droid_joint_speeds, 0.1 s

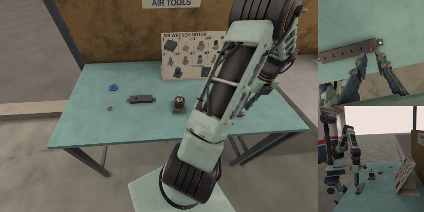R joints 52 36 -27 94 16 56 117, 186 -489 83, -5 3 -100, -36 -93 -1, 24. Torso joints 344. Camera -12 102 624, 57 -27 -78, -43 -90 0

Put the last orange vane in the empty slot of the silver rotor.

[-0.03, 0.03, -0.02, -0.02, 0.01, 0.00, 0.08, 0.83, 0.000]
